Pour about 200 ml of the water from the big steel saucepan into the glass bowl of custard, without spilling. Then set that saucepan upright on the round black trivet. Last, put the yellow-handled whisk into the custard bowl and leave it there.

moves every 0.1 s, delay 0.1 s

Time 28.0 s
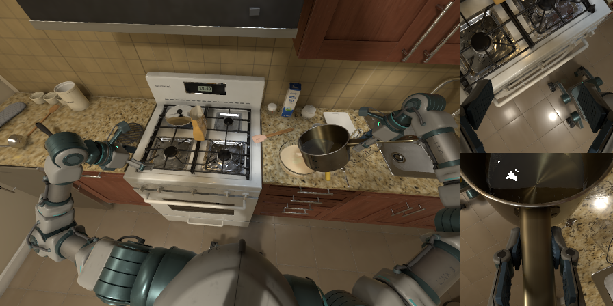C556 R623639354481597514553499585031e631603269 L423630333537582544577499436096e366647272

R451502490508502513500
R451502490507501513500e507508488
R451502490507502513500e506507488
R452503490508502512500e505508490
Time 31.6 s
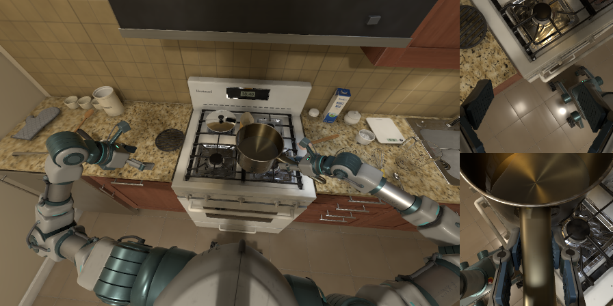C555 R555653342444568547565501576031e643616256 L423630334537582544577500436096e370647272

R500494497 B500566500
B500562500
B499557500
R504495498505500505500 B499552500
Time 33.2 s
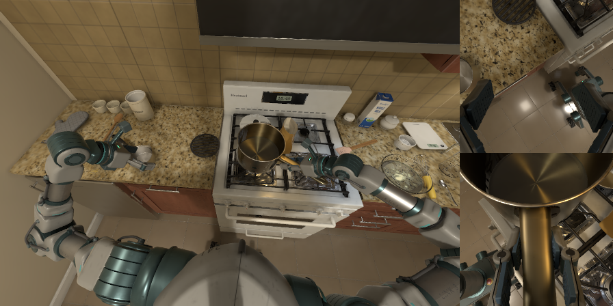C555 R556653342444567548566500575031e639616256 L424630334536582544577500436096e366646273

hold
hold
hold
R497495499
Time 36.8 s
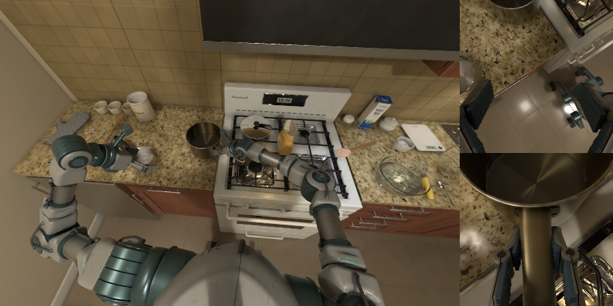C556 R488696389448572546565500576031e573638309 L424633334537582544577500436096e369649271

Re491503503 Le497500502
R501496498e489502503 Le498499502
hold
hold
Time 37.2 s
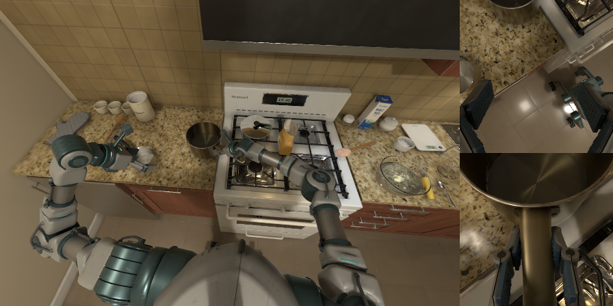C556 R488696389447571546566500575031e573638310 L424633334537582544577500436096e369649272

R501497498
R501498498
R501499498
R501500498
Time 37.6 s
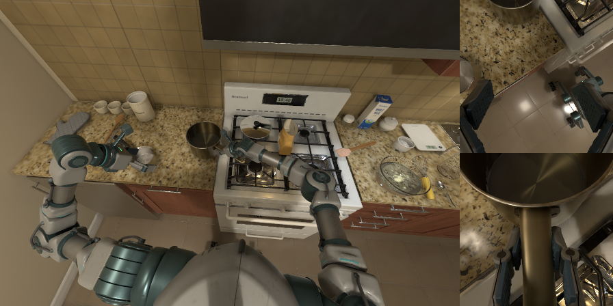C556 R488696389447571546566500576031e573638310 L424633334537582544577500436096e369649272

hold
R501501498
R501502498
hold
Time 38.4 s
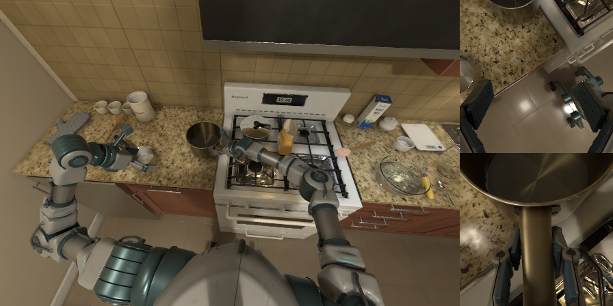C555 R488697389449574544565500576038e571638311 L424633334537582544577500436096e369649273

hold
hold
hold
R502495497500500500500
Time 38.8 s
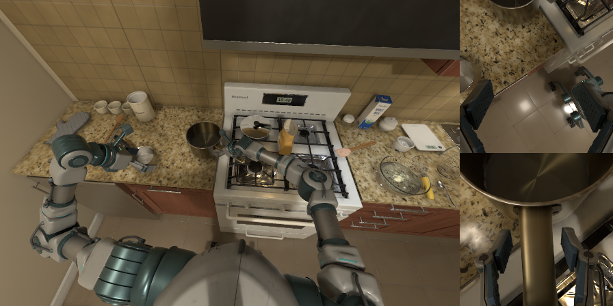C555 R488698390450575543566500575059e571638310 L424633334537582544577500436096e369649272

R504487495500500499500
R507474493499500498500
R511461489497500496500
R516453487495501495500
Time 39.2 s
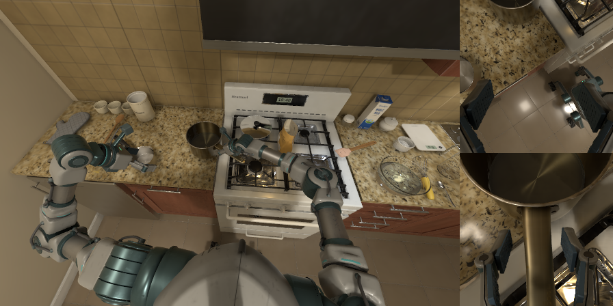C556 R490691387452577542566500575059e574634310 L424633334537582544577500436096e369649272

R522451485495501495500
R530457484495503495500
R539465484496505496500
R547476484497507498500
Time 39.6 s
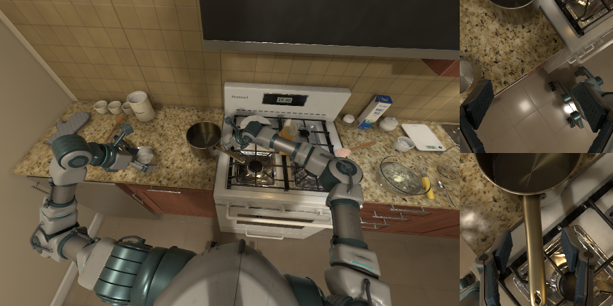C555 R501672382459583539569499573059e583620310 L424633334537582544577500436096e369649272

R553486484497509499500
R554494485497509499500e537492482
R555496486498509499500e537492479
R554497486498510499500
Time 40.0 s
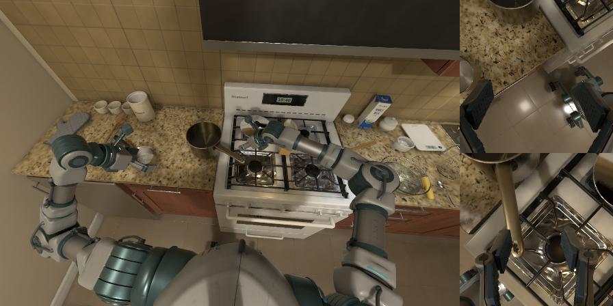C555 R522667376466585541577500563059e600615303 L424633334537582544577500436096e369649272

R554497485498510499500
R554497486499510500500
R555497486499510500500
R554497486498509499500
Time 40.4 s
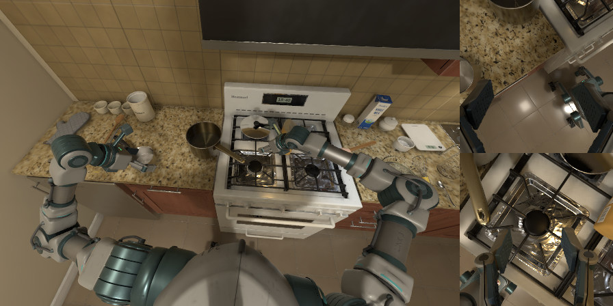C555 R545666371473585545586501551059e616613292 L424633334537582544577500436096e369649272

R554497486498509499500e525497472
R554497486498510500500e524496470
R553497486499510500500e521498471
R553496486499510499500
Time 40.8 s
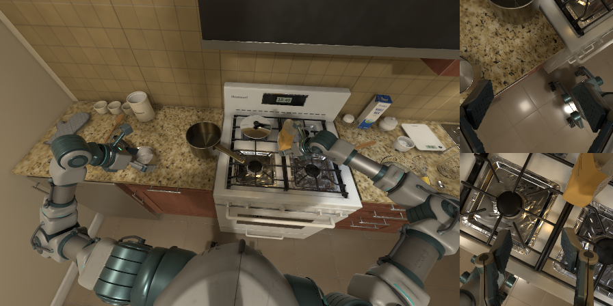C555 R568665365479586546593502538059e628612279 L424633334537582544577500436096e368649272

R553496486498510499500
R553497486499509500500
R554498486499509500500
R554500486499510499500
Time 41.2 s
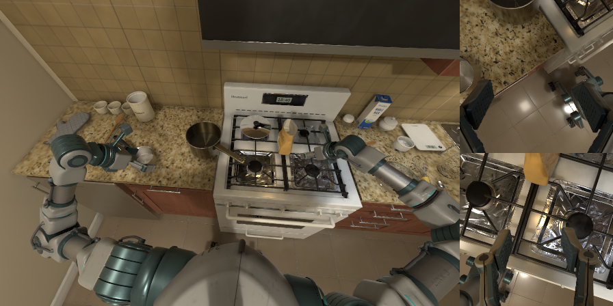C555 R591664360486587547597502524059e636612265 L423633334537582544577500436096e368649272

R553501486499510499500e509500476
R553503486499510499497e508499476
R553505486499510500500
R552508486498510500500
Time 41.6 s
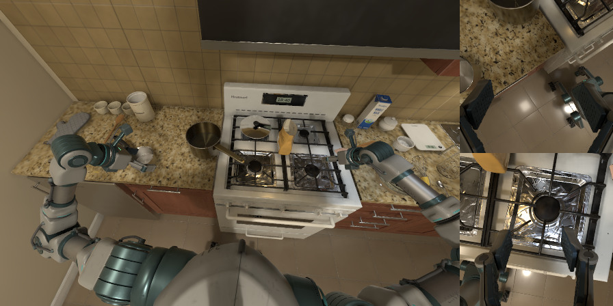C555 R614665354494588547600501509057e641613253 L423633334537582544577500436096e368649272

R552509487499510499500
R552511487499509499500
R552513486499509499500
R550514487499509499500
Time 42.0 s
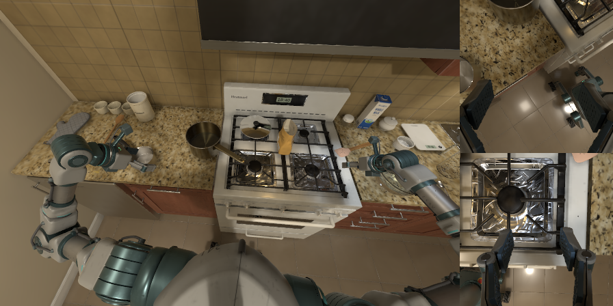C555 R637670349501589546600501495056e643615245 L423633334537582544577500436096e368649273

R549516487499510499500
R549516487499510499500
R548515487499509499500
R539512489500507500500e500501501
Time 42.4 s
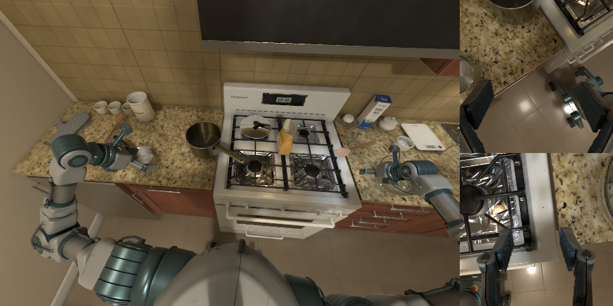C555 R659678343508590543598500481056e643618241 L423633334537582544577500436096e368649273

R527508492500505500500
R516504495500503499500
hold
hold
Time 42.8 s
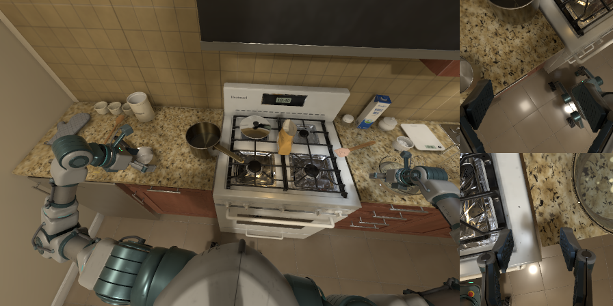C555 R669683341511590543597500475056e643619241 L423634334537582544577500436096e368650272

hold
R499498499
hold
hold
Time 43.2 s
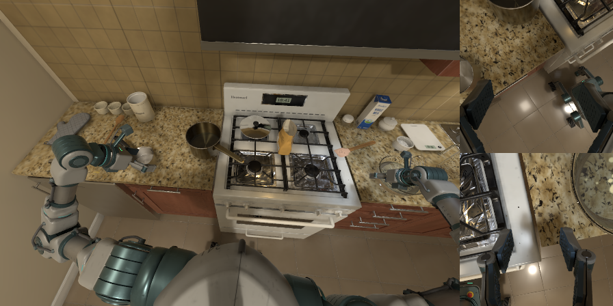C555 R669682341511590543597500475056e643619241 L423634334537582544577500436096e368650272

R497498500
hold
hold
hold
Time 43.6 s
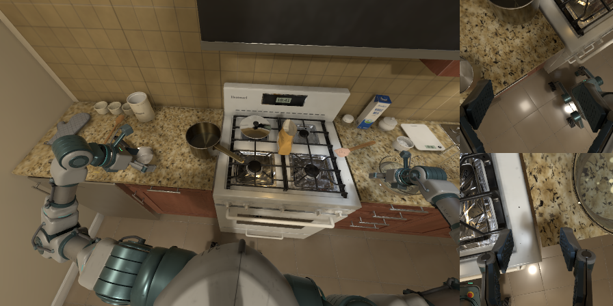C555 R669682341511590543597500475056e643619241 L423634334537582544577500436096e368650272

B500499500
B501492500
B502481500
B503470500
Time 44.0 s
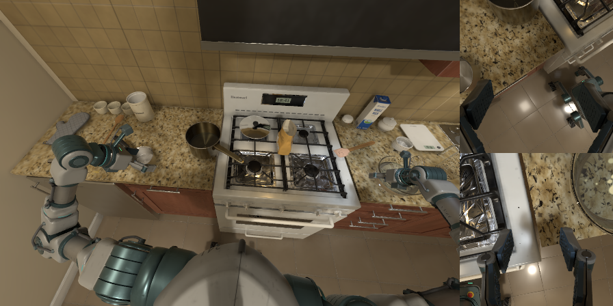C555 R670682341512590543597499475056e645619241 L424634334537582544577499436096e369650272

B505460500
B506451500
B506444500
B507439500
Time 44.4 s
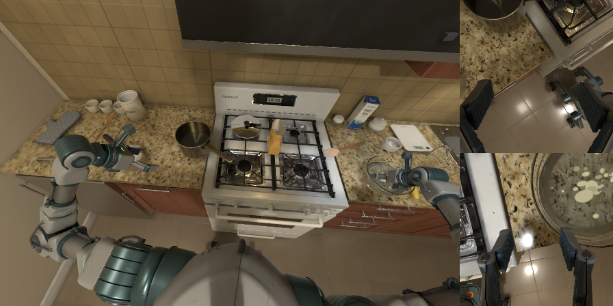C556 R673682340512590542597499475056e645619241 L427634334537582544577499436096e369648272

B507436500
B507434500
B507435500
B508436500
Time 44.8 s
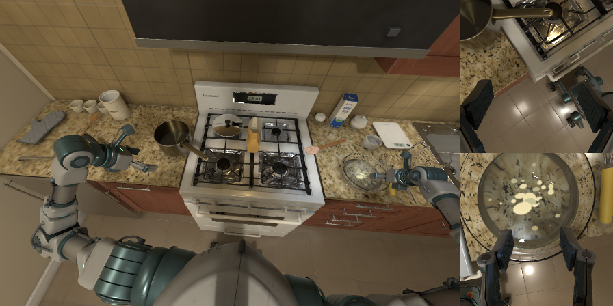C555 R670683341511590543597500475056e640619242 L424634334537582544577500436096e364649273

B507439500
B507443500
B506449500
R496497499 B505457500
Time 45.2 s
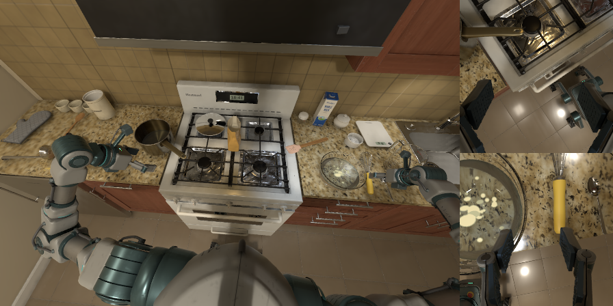C555 R668683341511590543597500475056e639619242 L423634334536582544577500436096e363650273

B504467500
B503476500
B501487500
hold
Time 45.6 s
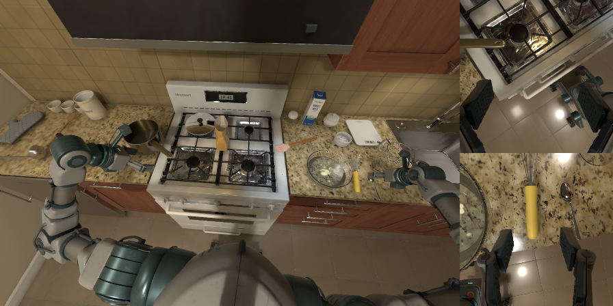C555 R666683342511590543597500475056e638619242 L420634335536582544577500436096e363651273

hold
hold
hold
hold
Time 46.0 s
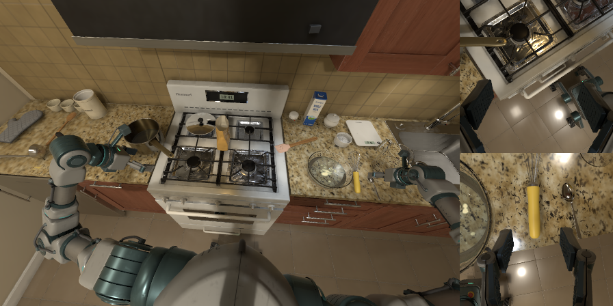C555 R668682341511590543597499475056e643619241 L422634335537582544577499436096e368652272

hold
hold
hold
hold
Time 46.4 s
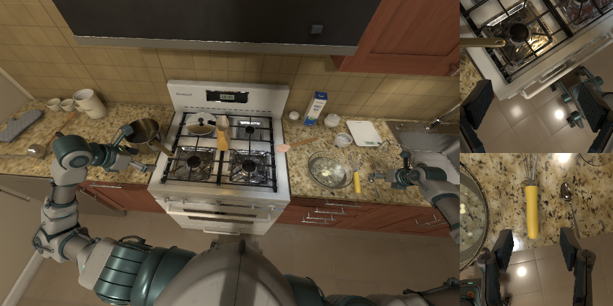C555 R669683341511590543597500475056e643619241 L423634334537582544577500436096e368650272

hold
R497503498500500500497
R496509497500500500493
R494518496
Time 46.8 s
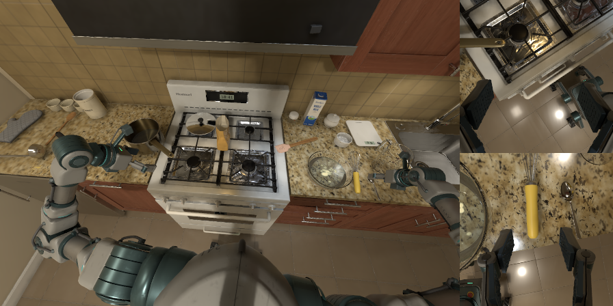C555 R669684341511590542597500475051e643619241 L423634334537582544577500436096e368650272

R493526496500500500497
R494533498
R497536501
R499537505
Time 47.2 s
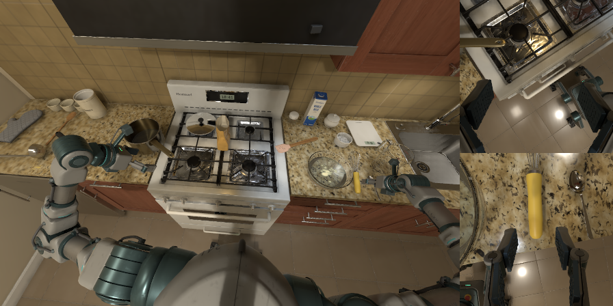C555 R667695340511590542597500475046e643622242 L423634334537582544577500436096e368650273

R500535507
R501531508
R502524508
R501516506
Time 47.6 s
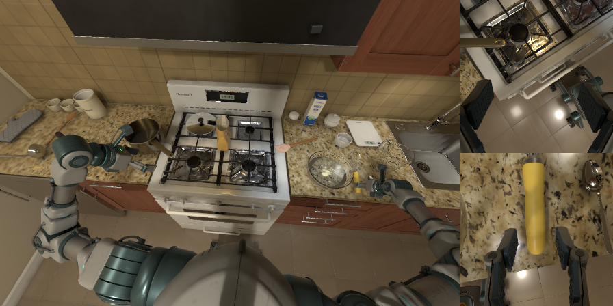C555 R667712343511590542597500475046e641628250 L423634334537582544577500436096e368650272

R500509504
R500503501
hold
hold
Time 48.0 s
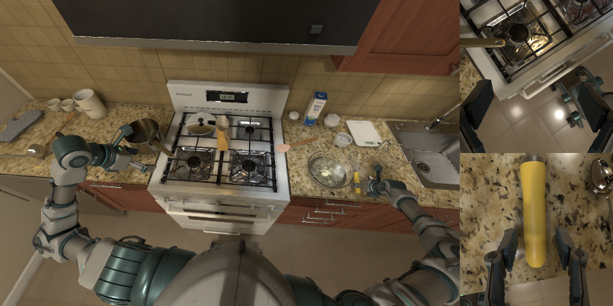C555 R668717345511590542597500475046e639631254 L423634334537582544577500436096e368650272

R499498499500500500460
R499498499500500500460
R499498500500500500460
R500498499500500500463
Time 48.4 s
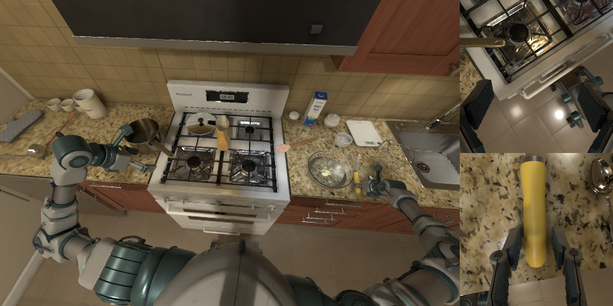C555 R667717345511590542597500475029e639632254 L423634334537582544577500436096e368650272

hold
R499498499
hold
hold
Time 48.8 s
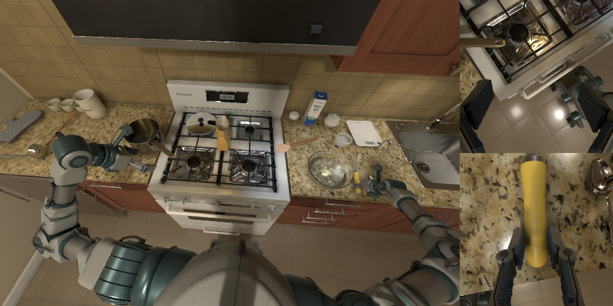C555 R668717345511590542597500475026e639632254 L423634334537582544577500436096e368650272

hold
hold
R500498499
hold
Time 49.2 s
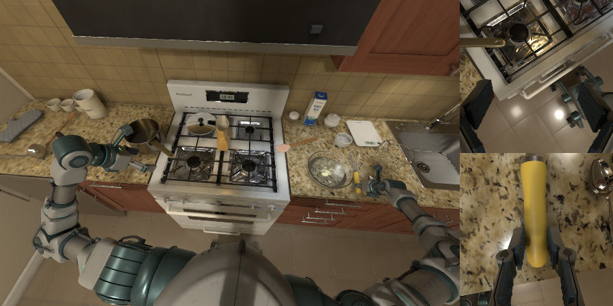C555 R668717345511590542597500475026e639632254 L423634334537582544577500436096e368650272

R500498499
hold
hold
R499490498
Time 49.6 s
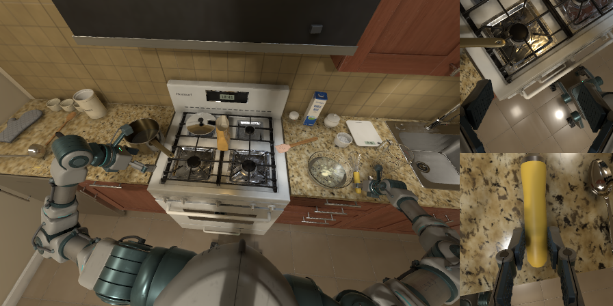C555 R668717345511590542597500475026e639632254 L423634334537582544577500436096e368650272

R499480498
R500467499
R499455499e505481490
R496449498e505479487
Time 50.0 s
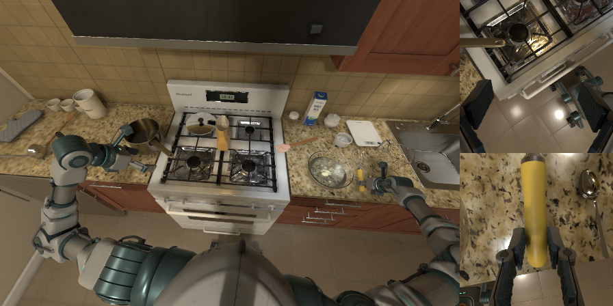C555 R668707345511590542597500475026e640628251 L423634334537582544577500436096e368650272

R493448496499500500500e504482487
R484452491497500501500e504485486
R473459487494500502500e503486488
R463469483492500502500
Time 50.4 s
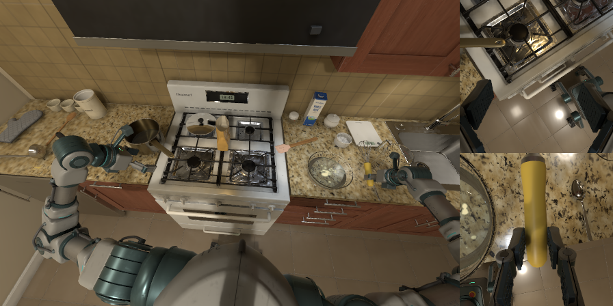C555 R663687342510591540597500475026e642620245 L423634334537582544577500436096e368650272

R456476480491500502500
R454482478490500503500
R453484478489499503500
R453486478489499503500
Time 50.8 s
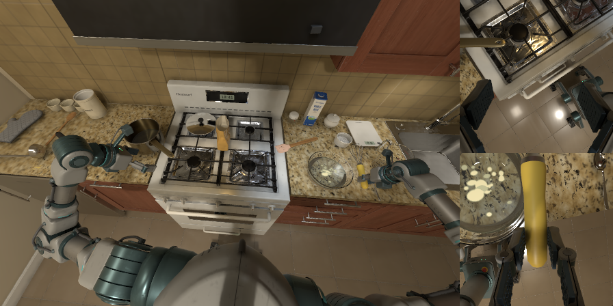C555 R645677334508596527597499475026e644617240 L423634334537582544577500436096e368650272

R452485478490500504500
R454485479490500504500
R458487480490500503500
R467490484492500502500
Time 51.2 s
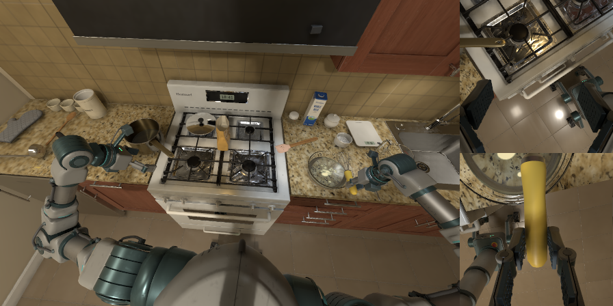C555 R626671325504599513597500475026e644615240 L423634334537582544577500436096e368650272

R478493490495500502500
R489496495
R496498497
hold
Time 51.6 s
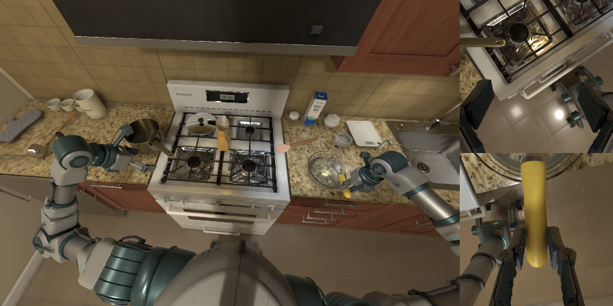C555 R618669322502600507597500475026e643614242 L423634334537582544577500436096e368650272

hold
hold
hold
hold
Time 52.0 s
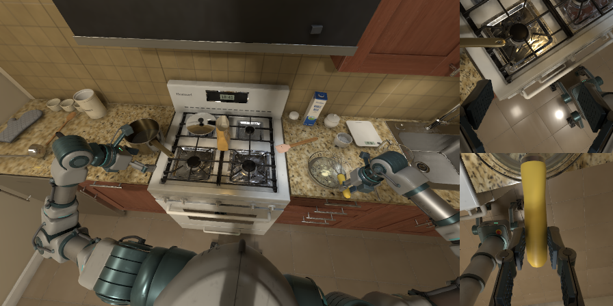C555 R618669322502600507597500475026e643614242 L423634334537582544577500436096e368650272

R501499499
hold
hold
hold
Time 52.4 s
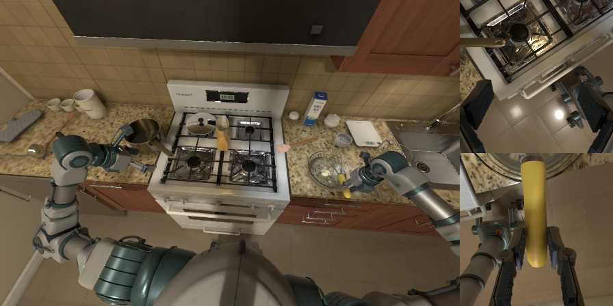C555 R618669322502600507597500475026e643614242 L423634334537582544577500436096e368650272

R500502501498500500500
R501506504495500501500e497497514
R501511508492500502500
R502515510491500503500
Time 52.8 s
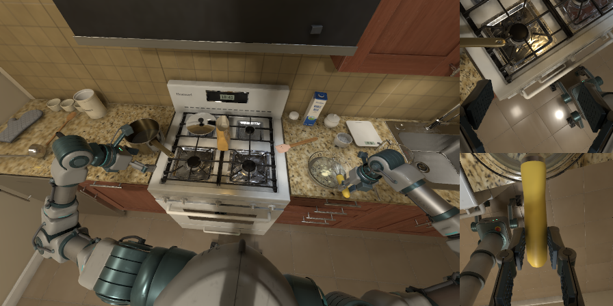C555 R619672323501600502597500475026e643614245 L423634335537582544577500436096e368650273

R503519511491500502500
R503520511492500502500
R502518509495500501500
R502516507498500500500
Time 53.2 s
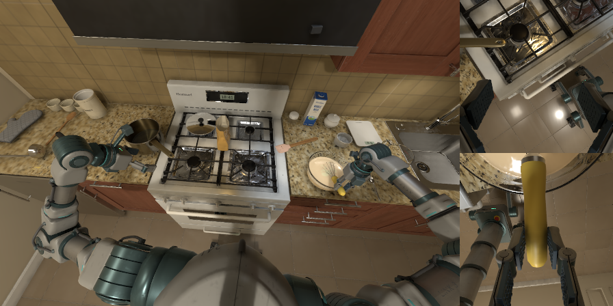C555 R620680328497599488597500475026e640615256 L423634334537582544577500436096e368650272

R502513505
R501510503
R501504501
R500500499
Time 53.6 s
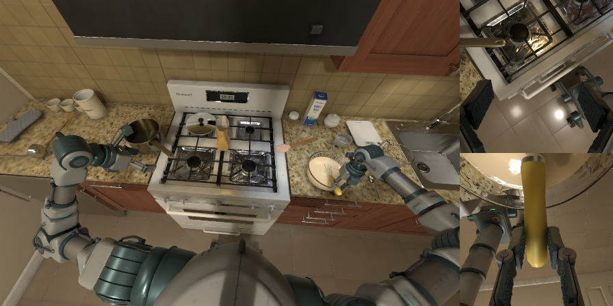C555 R621686331497599487597500475026e638618260 L423634334537582544577500436096e368650272

hold
hold
hold
R500498499500500500529
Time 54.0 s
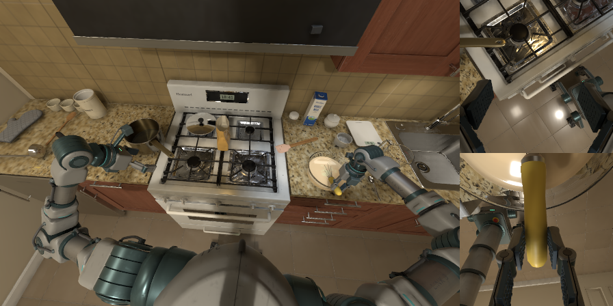C555 R621686331497599487597500475026e638618260 L423634334537582544577500436096e368650272

hold
hold
hold
hold
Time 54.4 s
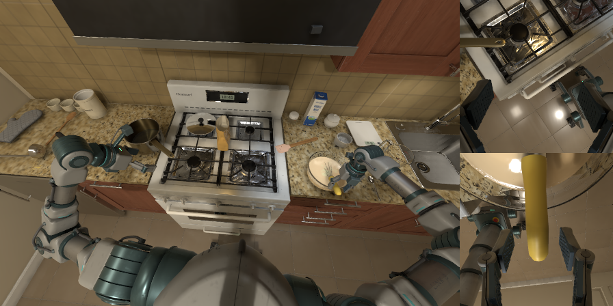C555 R621686331497599487597500475056e638618261 L423634334537582544577500436096e368650272

hold
R500498499
R500492499
R500484498
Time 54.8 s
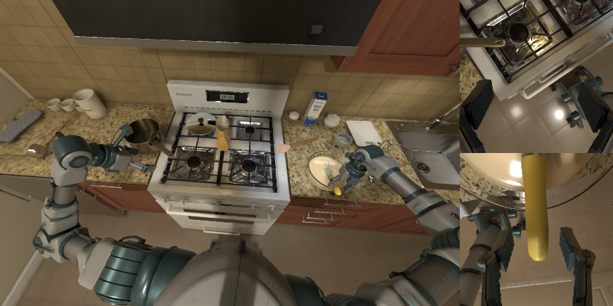C555 R621686331497599487597500475056e638618261 L423634334537582544577500436096e368650272

R499472497
R498461496501500500500
R495456491505500499500e504484487
R492456484509500498500
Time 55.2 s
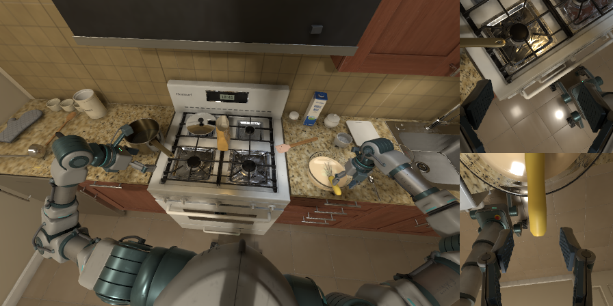C555 R620673330497599489597500475056e639615259 L423634334537582544577500436096e368650272

R489461478513500497500
R487467476515500496500
R486471475515500496500
R486471475515500496500
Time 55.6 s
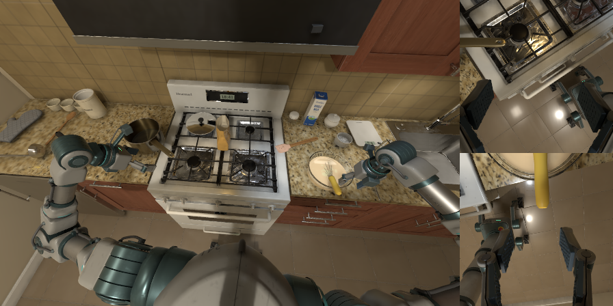C555 R615657321503600509597500475056e643610245 L423634334537582544577500436096e368650273

R487472477514500497500
R488474479513500497503
R491481484509500498500
R494487490506500499500
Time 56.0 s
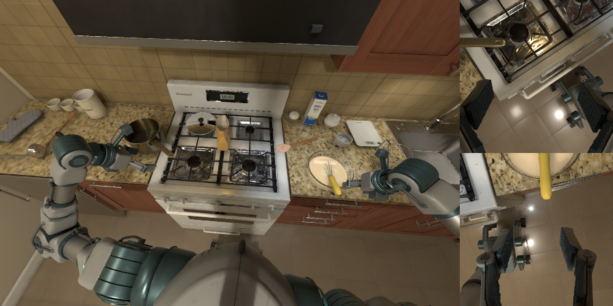C555 R610645312508595530597500475059e644611230 L423634335537582544577500436096e368650273

R497493495
R499498498501500500500
hold
R500499499
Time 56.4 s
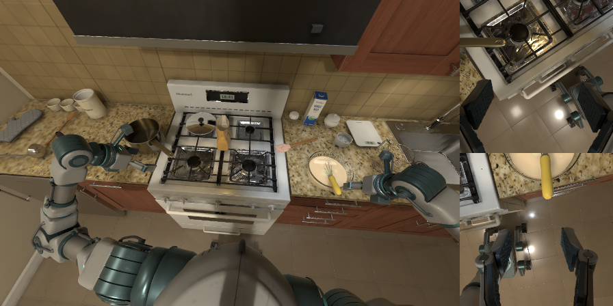C555 R608643311509594534597500475059e644612226 L423634335537582544577500436096e368650273

hold
hold
hold
hold
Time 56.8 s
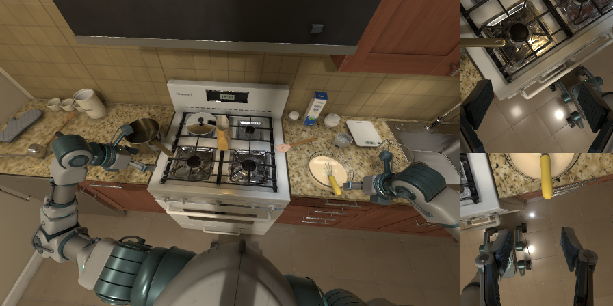C555 R609643311509594534597500475059e644612227 L423634335537582544577500436096e368650273

hold
hold
hold
hold
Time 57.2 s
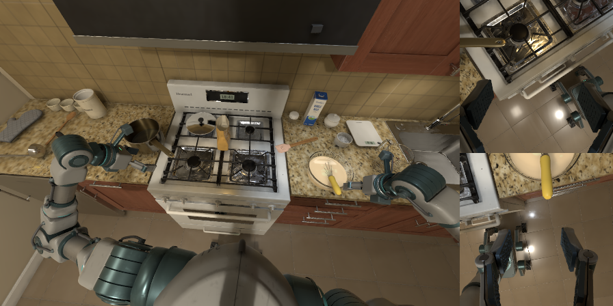C555 R608643311509594533597500475059e644612227 L423634335537582544577500436096e368650273

hold
hold
hold
hold
